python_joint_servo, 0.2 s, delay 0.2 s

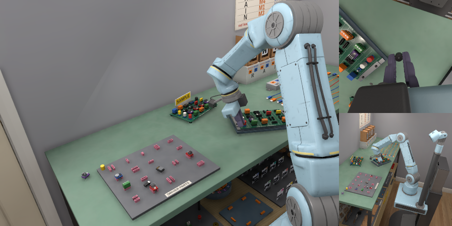R joints 32 26 18 107 -47 80 128, 445 -183 83, -33 -18 -93, -47 88 0, 13. Torso joints 437. Base. Camera -110 469 577, 75 -47 -47, -57 -82 -8
arm.servo_j([0.556, 0.455, 0.314, 1.867, -0.825, 1.389, 2.240])
arm.gripper.move(0.013)
torso.move(0.437)
base.move(0.000, 0.000, 0.000)

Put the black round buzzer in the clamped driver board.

arm.servo_j([0.676, 0.598, 0.217, 1.589, -0.826, 1.555, 2.206])
arm.gripper.move(0.000)
